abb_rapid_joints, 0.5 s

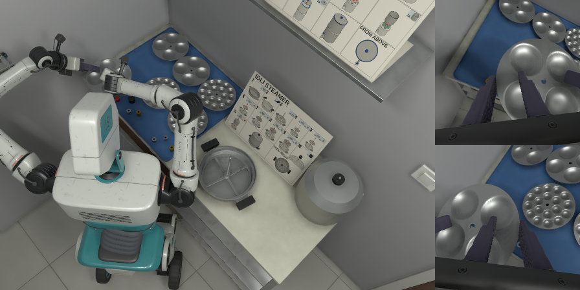R joints 147 2 -120 96 -72 56 109, 511 47 1088, 63 9 -77, -28 -90 -33, 39. L joints 132 54 -113 101 -67 59 34, 553 188 1087, 48 -41 -78, -25 -91 32, 39. Torso joints 290. Base. Camera -435 -320 2394, 47 -2 -88, 7 -100 6
T_ROB_R: MoveAbsJ [147.5,2.4,-119.7,96.5,-72.0,55.6,109.2], vmax, fine, tool0;
T_ROB_R: g_MoveTo 39.1;
T_ROB_L: MoveAbsJ [132.1,54.5,-113.0,100.8,-67.0,58.7,34.3], vmax, fine, tool0;
T_ROB_L: g_MoveTo 38.8;
Set_torso [289.6];
Set_base [0.0,0.0,0.0];

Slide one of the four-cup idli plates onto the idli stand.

T_ROB_R: MoveAbsJ [147.2,2.4,-119.3,96.4,-72.2,54.6,109.0], vmax, fine, tool0;
T_ROB_R: g_MoveTo 37.9;
T_ROB_L: MoveAbsJ [131.8,54.4,-112.6,101.1,-66.2,57.9,34.2], vmax, fine, tool0;
T_ROB_L: g_MoveTo 37.7;
Set_base [0.0,0.0,-3.5];
